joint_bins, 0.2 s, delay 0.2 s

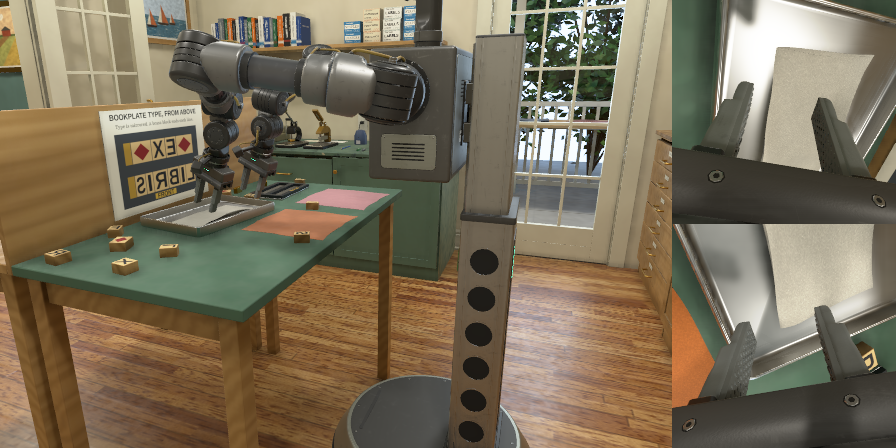R joints 104 4 -118 92 -65 -9 95, 597 -73 76, 37 -5 -93, 92 -13 37, 47. L joints 102 15 -116 93 -60 -11 69, 623 116 77, 37 -5 -93, 92 -13 37, 47. Torso joints 682. Base. Camera -197 1157 384, 37 -89 -28, -92 -38 -1

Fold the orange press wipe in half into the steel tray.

129 129 130 129 127 131 128 116 129 129 130 126 126 134 127 116 128 128 128 128
